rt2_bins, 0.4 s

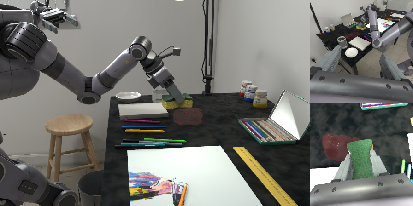R 400 -548 856, 47 -38 -80, -61 -79 1, 43. L 399 49 1062, -1 -94 -33, -97 9 -23, 94. Camera -412 -1098 1158, 74 59 -32, 62 -78 0

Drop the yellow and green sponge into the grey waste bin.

0 146 128 105 128 128 128 144 128 128 128 128 128 128 0
